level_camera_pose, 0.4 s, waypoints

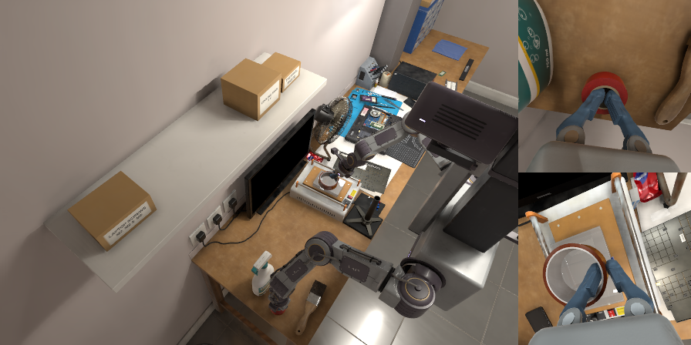R 331 1228 925, -33 91 25, 60 0 80, 6. L 63 1346 382, 0 100 0, 78 0 -62, 1. Base. Camera 1366, -1 79 61, 100 1 0
R583807481467591525560500580006 L516836345500600500578500438001 B500500500

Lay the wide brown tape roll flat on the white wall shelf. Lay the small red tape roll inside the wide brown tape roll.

R583801481466591525560500580000 L516828345500600500579500438004
